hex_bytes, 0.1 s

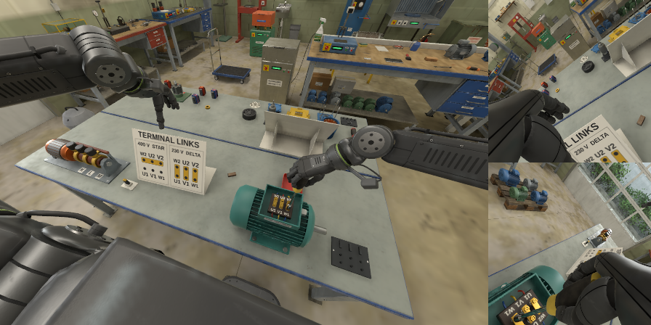R 173 407 259, 1 100 6, -100 0 7, 22, tips 11 29 104, 18 61 105, 3 65 105, -10 59 102, -23 60 92. L -220 275 412, 0 100 0, -12 0 -99, 81, tips 13 10 103, 18 -89 104, 3 -90 105, -11 -90 102, -24 -88 86. Base. Camera 803, 0 77 64, 100 0 0

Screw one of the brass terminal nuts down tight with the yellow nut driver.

80D80780080E8049CBE98800800800800800800800800800800800800800800800800800800800800800000800800800800800800800800800800800800800800800800800800
